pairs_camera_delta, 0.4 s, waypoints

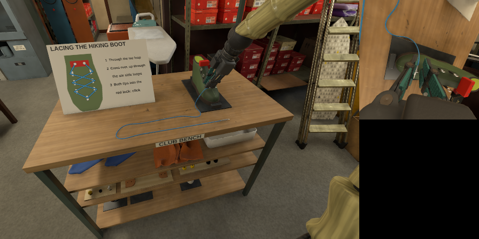R 139 -169 764, -32 51 80, -24 -86 45, 15. Camera 471, 0 -77 -64

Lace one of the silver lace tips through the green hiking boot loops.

position x=+42 y=-2 z=+14 rotation rx=+5.1 ry=+15.9 rz=-6.2
